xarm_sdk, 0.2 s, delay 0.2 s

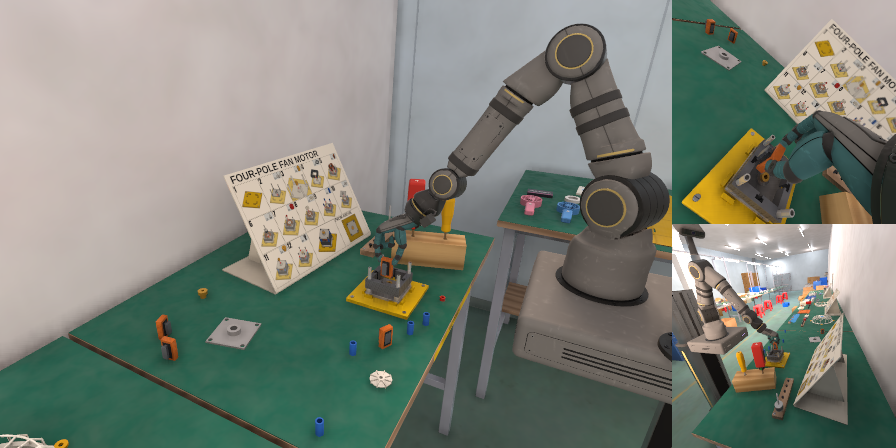R 470 20 106, 0 14 -99, 100 0 0, 11, tips 14 23 104, 13 56 106, 5 38 53. Base. Camera 150 857 577, 44 -81 -40, -88 -48 1
arm.set_servo_cartesian([469.5, 19.9, 106.0, -180.0, -7.8, 89.7])
arm.set_gripper_position(121)
arm.move_thumb(14.3, 22.8, 104.3)
arm.move_index(13.2, 56.1, 105.6)
arm.move_middle(5.4, 37.7, 53.1)
base.move(0.0, 0.0, 0.0)

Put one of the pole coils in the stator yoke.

arm.set_servo_cartesian([470.9, 18.7, 96.8, -180.4, -7.7, 90.8])
arm.set_gripper_position(0)
arm.move_thumb(14.8, 35.6, 100.5)
arm.move_index(15.2, 43.1, 101.1)
arm.move_middle(5.4, 37.7, 53.0)
